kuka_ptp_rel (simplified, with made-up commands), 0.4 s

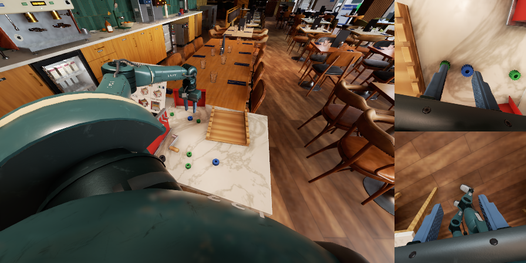R joints 76 107 -68 131 -81 95 -100, 256 -425 253, -3 0 -100, -82 -57 3, 59. L joints 77 70 -90 68 -89 78 20, 461 543 115, 0 -1 -100, -38 93 -1, 40. Torso joints 490. Base. Head 48 46. Camera 83 60 569, 46 52 -72, 75 -66 0

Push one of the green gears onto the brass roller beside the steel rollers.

R: PTP_REL {A1 0.03, A2 0.05, A3 0.04, A4 0.02, A5 0.05, A6 0.04, A7 -0.03}
L: PTP_REL {A1 -2.40, A2 -9.61, A3 -0.07, A4 -11.44, A5 0.47, A6 -2.56, A7 28.98}
